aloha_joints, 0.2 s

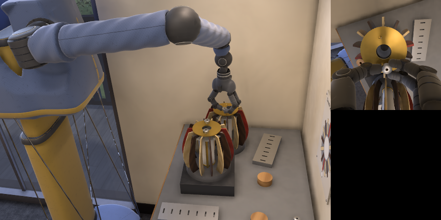R joints 99 8 -117 91 -65 8 -163, 755 92 226, 0 0 -100, 92 -40 0, 12, tips 0 -19 157, 15 15 160, -15 15 159. Torso joints 889. Base. Camera 779 -1311 1071, -19 84 -51, 98 16 -10
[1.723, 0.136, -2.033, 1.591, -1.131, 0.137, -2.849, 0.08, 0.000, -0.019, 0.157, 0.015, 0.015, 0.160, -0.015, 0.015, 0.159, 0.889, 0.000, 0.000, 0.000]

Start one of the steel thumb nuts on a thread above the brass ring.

[1.719, 0.134, -2.036, 1.587, -1.128, 0.134, -2.850, 0.00, 0.000, -0.009, 0.152, 0.015, 0.004, 0.154, -0.015, 0.005, 0.154, 0.889, 0.000, 0.000, 0.000]
